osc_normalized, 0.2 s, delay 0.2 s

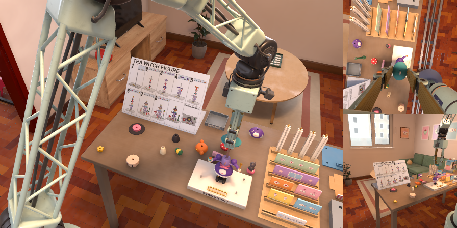R 568 -385 281, -1 0 -100, -100 1 1, 54. Camera -125 -415 956, 70 27 -66, 38 -92 3

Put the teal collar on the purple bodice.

[0.000, 0.000, -0.195, 0.000, 0.000, 0.000, 0.43]
